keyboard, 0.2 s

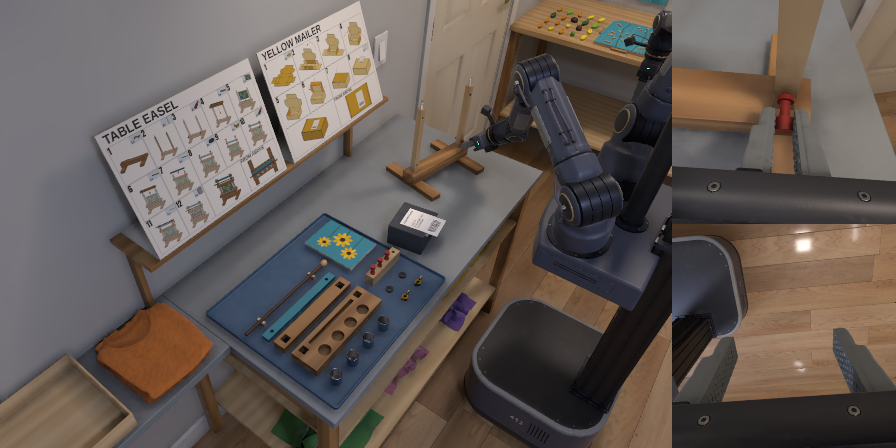R 962 877 1537, 0 100 0, 62 0 78, 76. L 450 1076 1541, -47 67 58, 78 0 63, 13. Base. Camera 1159, 0 69 73, 100 0 0

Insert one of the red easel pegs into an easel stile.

L> a3 w3 x3
